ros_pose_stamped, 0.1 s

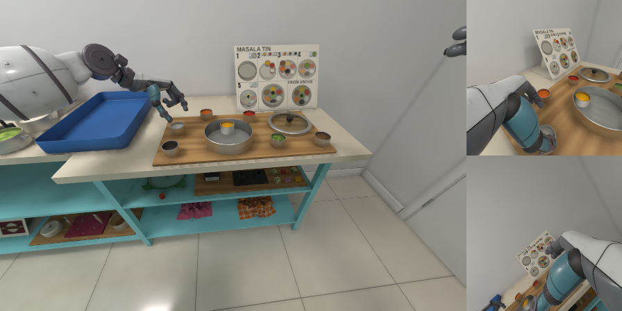R 593 -227 1213, 29 90 -32, 95 -29 5, 119, tips 21 -14 152, 30 130 154, 6 130 155. L 766 385 958, -6 -50 -86, -98 18 -4, 45, tips 21 -13 153, 22 -103 154, 8 -54 92. Camera 256 22 1247, 73 20 -65, 27 -96 0
right_pose: {position: {x: 0.5932, y: -0.2267, z: 1.2127}, orientation: {x: -0.646, y: -0.493, z: -0.480, w: 0.331}}
right_gripper: {position: 0.1190}
right_thumb: {thumb_x: 0.0213, thumb_y: -0.0135, thumb_z: 0.1519}
right_index: {index_x: 0.0299, index_y: 0.1296, index_z: 0.1536}
right_middle: {middle_x: 0.0057, middle_y: 0.1302, middle_z: 0.1545}
left_pose: {position: {x: 0.7656, y: 0.3852, z: 0.9585}, orientation: {x: 0.612, y: -0.746, z: 0.181, w: 0.190}}
left_gripper: {position: 0.0452}
left_thumb: {thumb_x: 0.0213, thumb_y: -0.0130, thumb_z: 0.1531}
left_index: {index_x: 0.0215, index_y: -0.1027, index_z: 0.1544}
left_middle: {middle_x: 0.0081, middle_y: -0.0544, middle_z: 0.0924}

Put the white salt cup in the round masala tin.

right_pose: {position: {x: 0.5933, y: -0.2263, z: 1.2126}, orientation: {x: -0.646, y: -0.493, z: -0.480, w: 0.331}}
left_pose: {position: {x: 0.7572, y: 0.4140, z: 0.9579}, orientation: {x: 0.661, y: -0.694, z: 0.201, w: 0.203}}
left_gripper: {position: 0.0451}
left_thumb: {thumb_x: 0.0212, thumb_y: -0.0129, thumb_z: 0.1531}
left_index: {index_x: 0.0216, index_y: -0.1029, index_z: 0.1544}
left_middle: {middle_x: 0.0080, middle_y: -0.0544, middle_z: 0.0926}
